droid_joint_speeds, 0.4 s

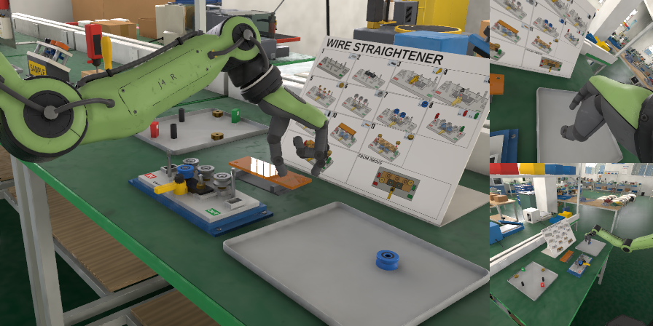R joints 35 28 72 -79 36, 615 -461 116, -2 -4 -100, 67 -74 2, 22, tips 15 20 124, 15 73 125, 6 43 74, -10 40 66. Torso joints 732. Base. Camera -50 -900 423, 72 60 -35, 64 -77 1

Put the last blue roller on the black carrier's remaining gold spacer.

[0.04, 0.07, -0.51, 0.35, 0.23, 0.76, 0.000, 0.000, 0.000, 0.000, 0.000, 0.000, 0.000, 0.000, 0.000, 0.000, 0.000, 0.000, 0.000, 0.000, 0.000, 0.000]
